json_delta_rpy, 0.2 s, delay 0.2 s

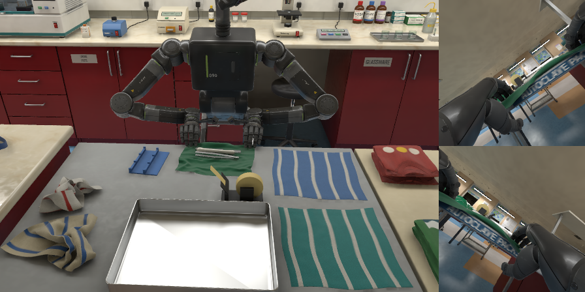R 460 -90 780, 82 8 -56, 56 5 83, 53, tips 15 16 124, 21 84 125, 4 84 125, -13 81 122, -28 83 109. L 461 117 780, 81 -6 -58, -58 5 -82, 57, tips 15 -12 124, 21 -84 125, 4 -85 125, -12 -82 121, -28 -84 109. Base. Camera 1700 85 1520, -86 -5 -51, -6 100 0

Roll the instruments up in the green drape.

{"right": {"position": {"x": 1.4, "y": -0.6, "z": 0.8}, "rotation": {"roll": 0.5, "pitch": -2.2, "yaw": -0.1}, "grip": 0.50, "thumb": {"thumb_x": -0.1, "thumb_y": 0.2, "thumb_z": 0.2}, "index": {"index_x": 0.0, "index_y": -3.5, "index_z": 0.1}, "middle": {"middle_x": 0.0, "middle_y": -3.2, "middle_z": 0.0}, "ring": {"ring_x": 0.0, "ring_y": -1.2, "ring_z": 0.0}, "little": {"little_x": -0.4, "little_y": -0.4, "little_z": 0.3}}, "left": {"position": {"x": 0.8, "y": -0.8, "z": 1.4}, "rotation": {"roll": -0.1, "pitch": -1.5, "yaw": 0.0}, "grip": 0.50, "thumb": {"thumb_x": -0.1, "thumb_y": -2.3, "thumb_z": 0.0}, "index": {"index_x": 0.0, "index_y": 3.1, "index_z": 0.0}, "middle": {"middle_x": 0.0, "middle_y": 3.5, "middle_z": 0.0}, "ring": {"ring_x": 0.0, "ring_y": 1.8, "ring_z": 0.0}, "little": {"little_x": 0.0, "little_y": 2.0, "little_z": 0.0}}}
